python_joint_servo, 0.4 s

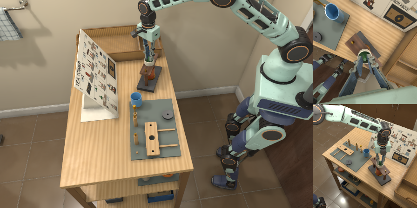R joints -13 53 -27 74 24 59 95, 638 -30 178, 0 0 -100, 93 -38 0, 19. Torso joints 441. Base. Camera 308 851 969, 19 -58 -79, -95 -31 0
arm.servo_j([-0.219, 0.919, -0.464, 1.283, 0.425, 1.032, 1.654])
arm.gripper.move(0.019)
torso.move(0.441)
base.move(0.000, 0.000, 0.000)

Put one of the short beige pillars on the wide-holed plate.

arm.servo_j([-0.220, 0.912, -0.466, 1.283, 0.423, 1.039, 1.655])
arm.gripper.move(0.026)
